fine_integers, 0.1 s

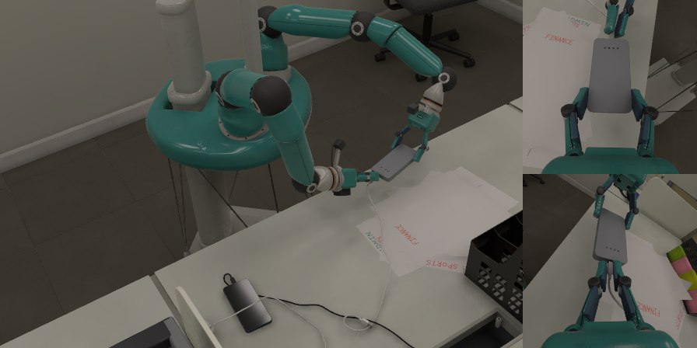R 454 -260 93, 67 63 -39, 73 -48 48, 9. L 538 -147 99, -37 -56 -74, -83 56 0, 66. Camera 581 -1623 1276, -24 72 -65, 97 25 -8
45439,-25964,9284,-20168,-15286,-16597,945,53825,-14679,9891,11536,-21682,4452,6646

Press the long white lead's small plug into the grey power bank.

45845,-25349,9347,-20166,-15296,-16601,26,53819,-14653,9958,11518,-21653,4476,5536
